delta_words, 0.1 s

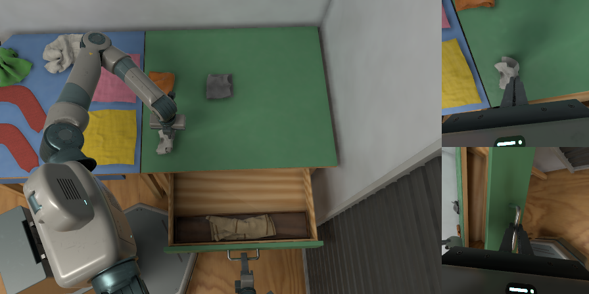R 105 1629 106, -2 61 79, 3 79 -61, 12. L -190 1456 572, -2 100 1, 100 2 -3, 3. Base. Camera 2357, 1 94 34, 100 -1 0

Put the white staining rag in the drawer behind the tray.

R down 1 near 1 tipaway 0 close 6 L right 17 up 27 near 3 tipright 1 close 1 B500500500
